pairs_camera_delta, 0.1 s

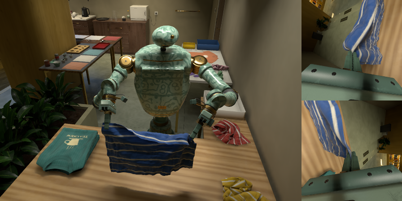R -210 127 991, -2 97 -26, -12 -26 -96, 2. L 191 162 938, -56 81 -15, 11 25 96, 2. Base. Camera 1801, 0 -86 -51

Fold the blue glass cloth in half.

R: position x=+0 y=+0 z=+0 rotation rx=+0.0 ry=-0.1 rz=+0.0 grip=-2 | L: position x=+0 y=+0 z=+0 grip=+1 | base forward=+0 left=+0 turn_left=+0.0
